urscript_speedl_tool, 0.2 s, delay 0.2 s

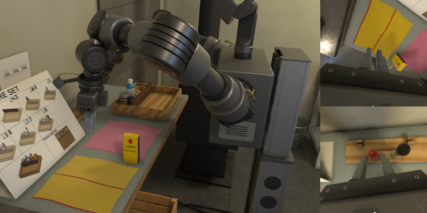R -317 523 1361, -57 82 6, 10 0 99, 36. L -186 415 782, -8 100 0, 4 1 100, 14. Base. Camera 638, 1 40 92, 100 -3 0

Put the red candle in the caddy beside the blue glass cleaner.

speedl(in_tool([0.000, 0.001, 0.059, 0.00, 0.00, 0.00]), a=5) # right
rq_move(172) # right
speedl(in_tool([0.000, 0.000, 0.000, 0.00, 0.00, 0.00]), a=5) # left
rq_move(221) # left
set_base([0.000, 0.000, 0.00])
